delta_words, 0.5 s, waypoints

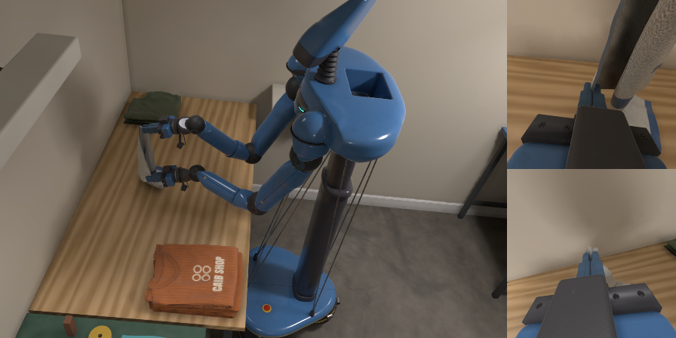R -341 1107 1455, -94 30 15, 15 -1 99, 5. L -330 1335 1401, -95 31 10, 13 6 99, 6. Base. Camera 1479, 7 66 75, 100 -10 0

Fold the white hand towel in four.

R right 3 up 20 away 10 ccw 4 tipleft 2 open 2 L right 16 up 39 near 27 tipnear 11 tipleft 2 close 6 B500500500
